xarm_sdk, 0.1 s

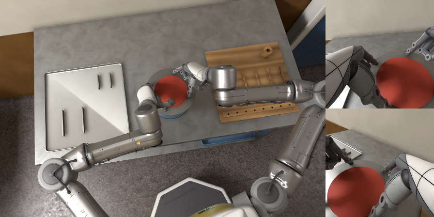R 608 -195 135, 0 43 -90, 100 -2 -1, 73, tips 9 -10 133, 17 112 134, 7 47 80, -11 43 71. L 603 -86 136, 2 -42 -91, -100 -9 2, 73, tips 9 11 133, 16 -111 135, 7 -47 80, -11 -44 71. Base. Camera 261 50 1138, 27 -12 -95, -45 -89 -2
right.set_servo_cartesian([607.7, -194.6, 135.1, -179.2, -25.3, 88.5])
right.set_gripper_position(601)
right.move_thumb(8.7, -10.2, 133.0)
right.move_index(16.8, 112.0, 134.4)
right.move_middle(7.0, 46.7, 80.1)
right.move_ring(-10.7, 43.4, 71.0)
left.set_servo_cartesian([602.7, -86.0, 136.0, 179.0, -24.7, -84.5])
left.set_gripper_position(601)
left.move_thumb(8.7, 10.5, 132.6)
left.move_index(16.2, -110.8, 134.7)
left.move_middle(6.9, -47.1, 80.1)
left.move_ring(-10.6, -43.9, 70.8)
base.move(0.0, 0.0, 0.0)

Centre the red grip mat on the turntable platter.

right.set_servo_cartesian([608.0, -196.4, 137.0, -179.2, -25.3, 88.5])
right.set_gripper_position(603)
right.move_thumb(9.0, -10.0, 133.7)
right.move_index(17.1, 111.6, 134.9)
right.move_middle(7.0, 46.7, 79.7)
right.move_ring(-10.7, 43.6, 70.7)
left.set_servo_cartesian([602.5, -84.2, 138.0, 179.0, -24.7, -84.5])
left.move_thumb(9.1, 10.6, 132.6)
left.move_index(16.0, -112.7, 134.4)
left.move_middle(6.9, -47.1, 80.3)
left.move_ring(-10.4, -43.9, 70.6)
